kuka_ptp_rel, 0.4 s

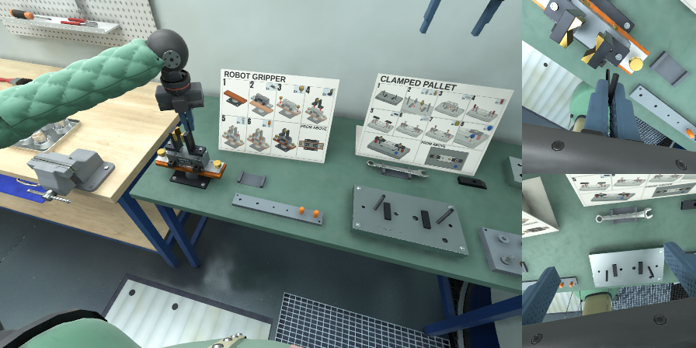R joints 98 49 -82 87 -85 105 -141, 860 -350 1328, 0 0 -100, 0 -100 0, 110. L joints 63 59 -61 121 80 -101 75, 663 298 1109, 1 0 -100, 31 -95 0, 4. Torso joints 802. Base. Head 8 49. Camera 143 11 1556, 64 10 -77, 15 -99 0

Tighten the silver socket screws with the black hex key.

R: PTP_REL {A1 -0.05, A2 -0.10, A3 -0.04, A4 -0.22, A5 -0.03, A6 -0.03, A7 -0.12}
L: PTP_REL {A1 -1.27, A2 6.89, A3 1.24, A4 0.47, A5 1.69, A6 2.36, A7 -21.45}
L: GRIP(0.0)
